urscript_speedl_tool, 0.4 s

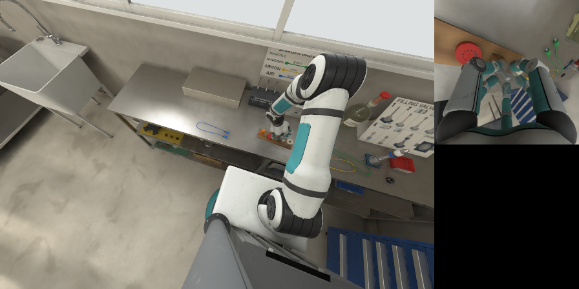R 419 833 429, 49 87 -10, 56 -40 -72, 37, tips 0 -27 147, 24 -8 147, 16 22 147, -15 20 146, -26 -7 147. Base. Camera 908, 0 92 40, 100 0 0

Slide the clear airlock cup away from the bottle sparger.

speedl(in_tool([-0.019, 0.016, 0.002, 0.00, 0.00, 0.00]), a=5)
rq_move(219)
set_thumb([0.000, 0.000, 0.000])
set_index([0.000, 0.000, 0.000])
set_middle([0.000, 0.000, 0.000])
set_ring([0.000, 0.000, 0.000])
set_little([0.000, 0.000, 0.000])
set_base([0.000, 0.000, 0.000])
